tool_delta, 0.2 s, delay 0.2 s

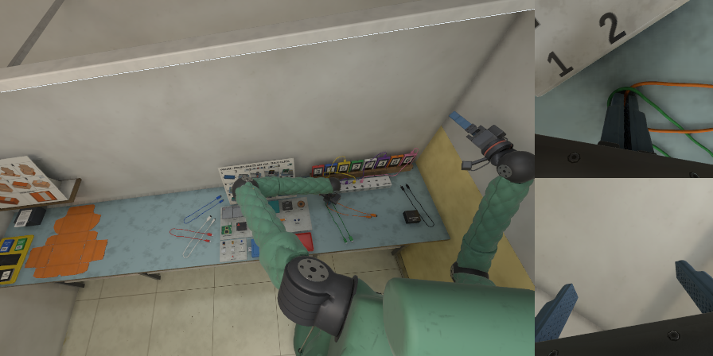R 560 685 578, -27 14 95, -74 -66 -12, 110. L 206 1408 646, 0 100 1, 75 1 -66, 3. Base. Camera 1422, -10 85 51, 99 11 0

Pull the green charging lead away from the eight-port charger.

R500500500 L500504495499500498501 B500500500
